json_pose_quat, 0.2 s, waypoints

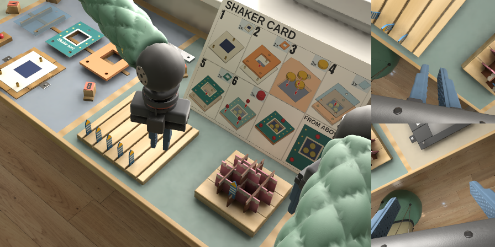R 634 -577 283, 0 0 -100, 0 -100 0, 110. L 615 -186 133, 1 0 -100, 64 -77 0, 16. Camera 223 -719 903, 45 52 -73, 79 -61 5
{"right": {"position": [0.634, -0.577, 0.283], "rotation": [0.001, -1.000, 0.000, 0.001], "gripper": 0.110}, "left": {"position": [0.615, -0.186, 0.133], "rotation": [0.001, 0.940, 0.342, 0.003], "gripper": 0.016}}

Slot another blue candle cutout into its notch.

{"left": {"position": [0.604, -0.162, 0.130], "rotation": [-0.001, 0.963, 0.268, -0.002]}}
